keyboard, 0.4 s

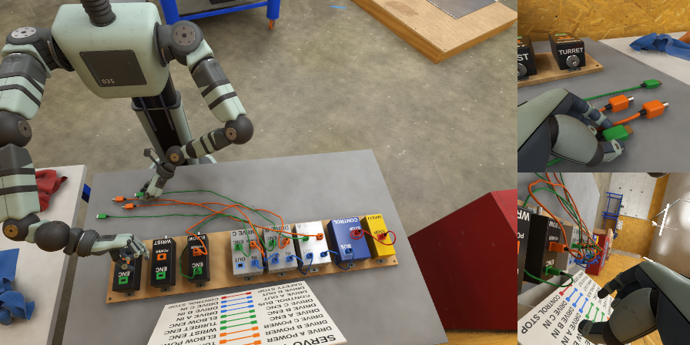R -288 754 146, 53 63 -57, 81 -19 55, 20, tips 12 16 104, 12 62 105, 5 36 62, -8 34 55. L -400 945 432, -75 66 -4, -5 0 100, 8, tips 13 -26 104, 13 -56 106, 5 -36 62, -8 -34 56. Base. Camera 1778, 4 87 49, 100 -4 0

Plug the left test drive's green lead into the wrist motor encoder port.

R> x1 L> x8 thumb 1 -10 -3 index 1 10 -3 middle 0 0 -3 ring -1 0 -2
